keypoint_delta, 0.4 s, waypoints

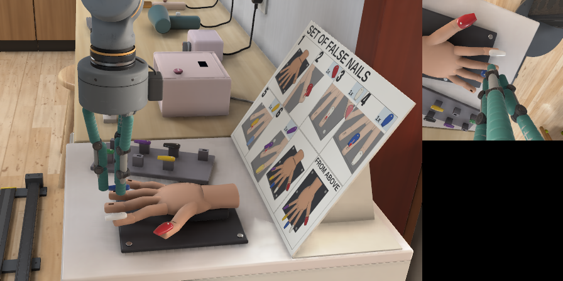R -124 485 779, -1 100 -1, -31 -1 -95, 18. Camera 574, 3 46 89, 100 -6 0

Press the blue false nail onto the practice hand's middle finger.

R482519498497499492503500510
